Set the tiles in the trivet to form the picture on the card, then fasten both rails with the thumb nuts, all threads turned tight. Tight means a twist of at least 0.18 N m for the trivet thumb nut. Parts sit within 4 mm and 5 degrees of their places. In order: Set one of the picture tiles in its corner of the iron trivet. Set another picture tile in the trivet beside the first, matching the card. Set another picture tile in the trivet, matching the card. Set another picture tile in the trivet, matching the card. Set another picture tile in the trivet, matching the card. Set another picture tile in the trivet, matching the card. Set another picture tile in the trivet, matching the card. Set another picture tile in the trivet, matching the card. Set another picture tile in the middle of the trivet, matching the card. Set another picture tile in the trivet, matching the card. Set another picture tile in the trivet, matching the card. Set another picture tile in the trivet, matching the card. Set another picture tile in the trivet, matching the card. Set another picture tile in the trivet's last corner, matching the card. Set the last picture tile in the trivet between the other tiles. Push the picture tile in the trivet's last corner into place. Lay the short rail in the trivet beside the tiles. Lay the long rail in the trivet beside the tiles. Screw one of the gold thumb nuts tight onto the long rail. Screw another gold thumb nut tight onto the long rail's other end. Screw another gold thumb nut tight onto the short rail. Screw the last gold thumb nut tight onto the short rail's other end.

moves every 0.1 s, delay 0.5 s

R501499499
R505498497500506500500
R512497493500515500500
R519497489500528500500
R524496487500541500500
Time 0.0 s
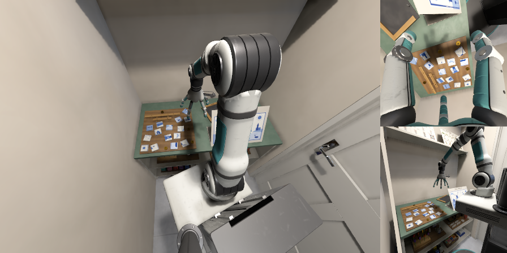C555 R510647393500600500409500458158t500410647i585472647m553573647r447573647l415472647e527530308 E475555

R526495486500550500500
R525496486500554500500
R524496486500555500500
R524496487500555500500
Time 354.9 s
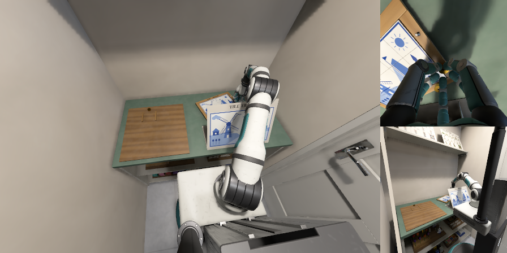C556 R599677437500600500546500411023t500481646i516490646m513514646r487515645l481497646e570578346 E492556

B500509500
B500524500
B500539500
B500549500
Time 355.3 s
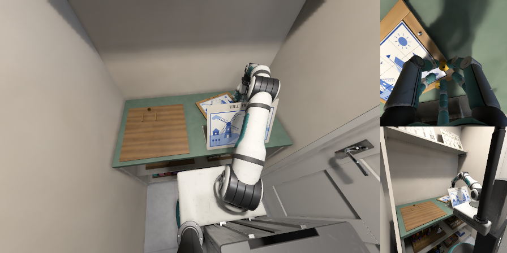C556 R598675437500600500546500411042t500471647i526490647m517523647r483523646l473492646e569578346 E492556

B500551500
R501499499 B500545500
B500534500
B500518500
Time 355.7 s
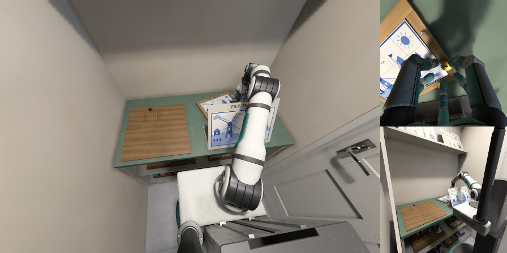C556 R597676437499600500546500411044t500470647i528490646m518524647r482524647l471491646e565578345 E492556

hold
hold
hold
hold
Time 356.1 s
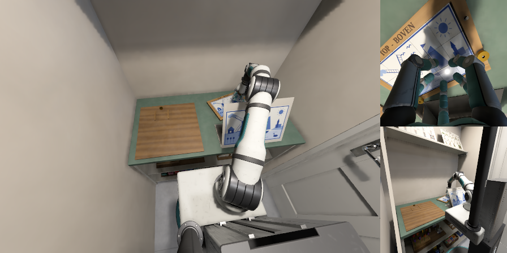C556 R599675437500600500546500411044t500470647i528490646m518524647r482524647l471491646e569578346 E492556

hold
hold
hold
R499499499
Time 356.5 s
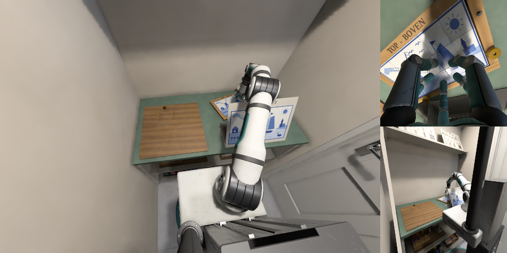C556 R599676437499600500546500411044t500470647i528490646m518524647r482524647l471491646e569578346 E492556

R493497498
R485495498500498500500
R472495497500492500500
R459497496500486500500
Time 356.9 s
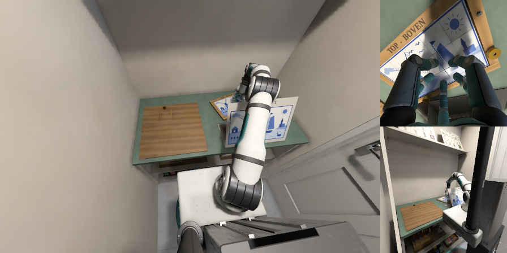C556 R599675437500600500546500411044t500470647i528490646m518524647r482524647l471491646e569578346 E492556

R446498495500478500500
R438498494500472500500
R435498493500468500500
R435498493500465500500
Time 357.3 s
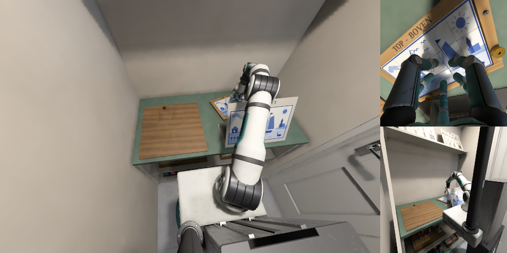C556 R592674437499600500551500414044t500470647i528490646m518524647r482524647l471491646e566574345 E492556

R435499494500462500500
R435499494500460501500
R435499494500459501500
R435499494500459501500
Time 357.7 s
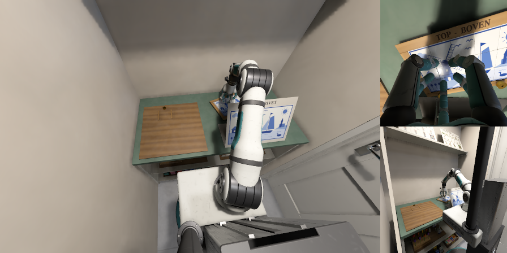C556 R566674435500600500580500441044t500470647i528490646m518524647r482524647l471491646e555567343 E492556

R435499493500458500500
R436499493500457500500
R436499494500457501500
R436499494500458501500
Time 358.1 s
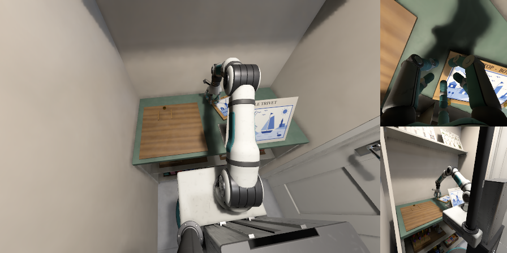C556 R538674432500600500600500497044t500470647i528490646m518524647r482524647l471491646e542563342 E492556

R436499494500459500500
R436499494500460500500
R436500494500462501500
R436500494500465501500
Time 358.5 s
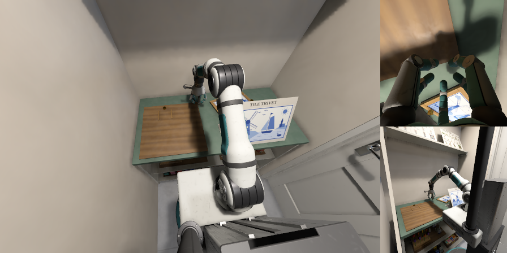C556 R509674430501600500582499558044t500470647i528490646m518524647r482524647l471491646e529564341 E492556

R437502494500468501500
R440504494500471501500
R453506495500478500500
R467508496500485500500
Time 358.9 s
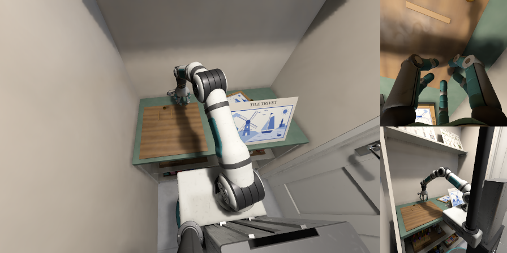C556 R481674427501600500534500594044t500470647i528490646m518524647r482524647l471491646e516570340 E492556

R483509498500491501500
R495509499500495501500
R501505499
hold
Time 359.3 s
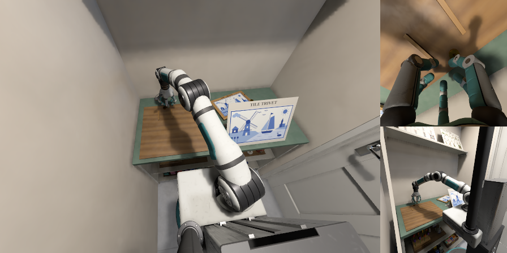C556 R456676425501600500492500600044t500470647i528490646m518524647r482524647l471491646e504582340 E492556

hold
hold
hold
R502499499
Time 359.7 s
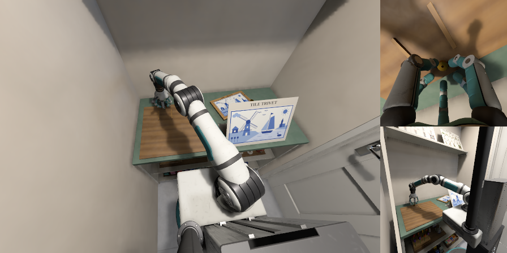C556 R451680424500600500482500598044t500470647i528490646m518524647r482524647l471491646e502587341 E492556

hold
R502498499
hold
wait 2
R501505498
